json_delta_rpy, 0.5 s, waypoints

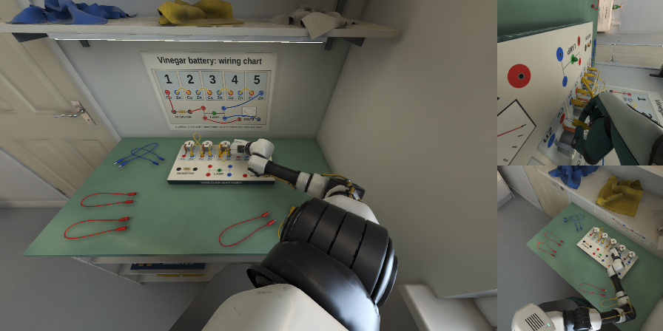R 493 -542 926, 50 -61 -61, 77 63 0, 1, tips 18 35 106, 19 56 107, 6 45 63, -10 43 56, -22 42 51. Base. Head -50 45. Camera 51 -69 1483, 44 -54 -72, -77 -64 1

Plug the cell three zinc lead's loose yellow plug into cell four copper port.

{"arm": {"position": {"x": 2.2, "y": -0.7, "z": -7.7}, "rotation": {"roll": 0.0, "pitch": -0.1, "yaw": 0.0}, "grip": 0.00, "thumb": {"thumb_x": 1.0, "thumb_y": 6.0, "thumb_z": -3.0}, "index": {"index_x": 1.0, "index_y": -5.0, "index_z": -3.0}, "middle": {"middle_x": 0.0, "middle_y": -0.8, "middle_z": 0.5}, "ring": {"ring_x": -0.1, "ring_y": 0.3, "ring_z": -0.1}, "little": {"little_x": 0.5, "little_y": -0.4, "little_z": 0.3}}, "base": {"forward": 0.1, "left": 0.1, "turn_left": 0.0}}
